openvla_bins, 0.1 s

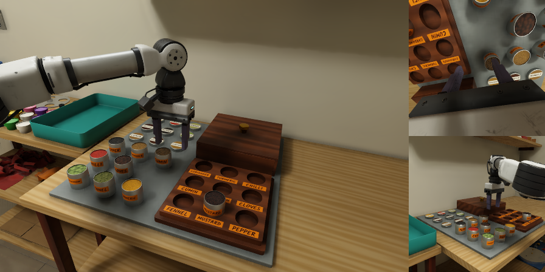R -88 16 646, -4 88 47, -95 -19 26, 66. Base. Camera 1302, 5 -88 -48

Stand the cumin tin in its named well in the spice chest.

123 130 137 128 128 128 152 128 128 128
